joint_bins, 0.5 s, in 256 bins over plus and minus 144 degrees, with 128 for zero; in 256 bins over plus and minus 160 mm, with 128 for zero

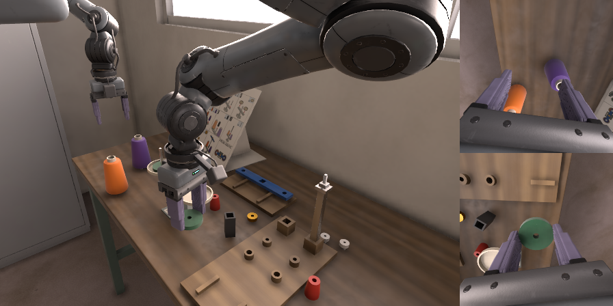R joints 63 40 -114 127 -67 -41 65, 213 -169 146, 0 0 -100, -95 -30 0, 51. L joints 78 79 -121 128 -55 -27 34, 243 360 184, -1 0 -100, 99 -13 0, 76. Torso joints 553. Base. Camera -9 -592 528, 54 70 -46, 80 -61 1

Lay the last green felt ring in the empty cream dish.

143 110 126 127 126 142 146 112 128 128 128 128 128 128 128 205 128 128 128 128
